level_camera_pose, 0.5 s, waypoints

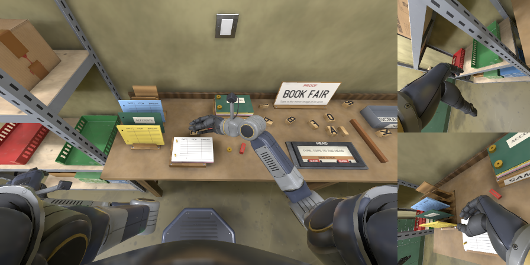R -24 480 354, -95 30 -8, 10 53 84, 15, tips 15 31 125, 21 62 125, 4 62 125, -12 63 121, -28 65 109. L -542 543 124, -34 94 -6, 51 13 -85, 96, tips 15 12 123, 21 -106 124, 4 -106 125, -13 -107 122, -28 -104 102. Base. Head 0 56. Camera 628, 0 83 56, 100 0 0
R494620339405530492510553584015t500500500i500500500m500500500r500500500l500500500 L364636281466594494551513415096t500500500i500500500m500500500r500500500l500500500 B500500500 E500500

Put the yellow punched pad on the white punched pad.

R467628340403525497501518598016i500501501r500501500l500499500
